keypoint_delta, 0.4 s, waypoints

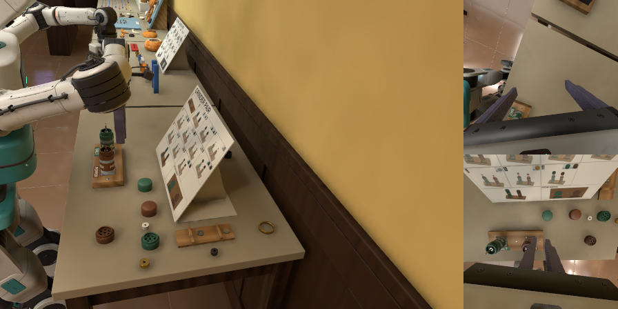R -278 516 908, 0 100 0, 13 0 -99, 22. L -425 510 1298, 0 100 -1, 65 0 76, 128. Base. Camera 693, 6 51 86, 99 -11 0

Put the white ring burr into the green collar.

R500500500499501500500501500 L500500499500499501500499501 B552496405
